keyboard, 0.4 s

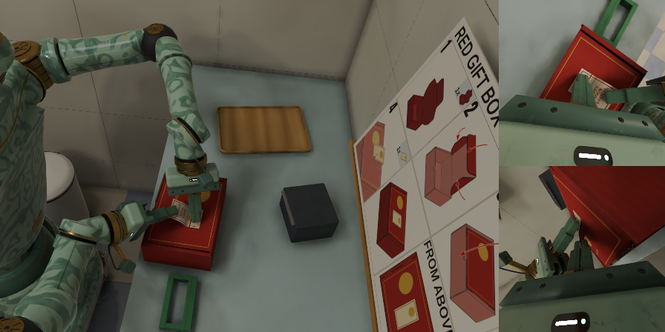R -99 817 519, 78 32 54, -42 91 6, 0. L -44 829 519, 10 90 -42, -97 1 -22, 0. Base. Camera 919, 7 77 63, 100 -9 0

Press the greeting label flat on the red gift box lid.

R> r1 z8
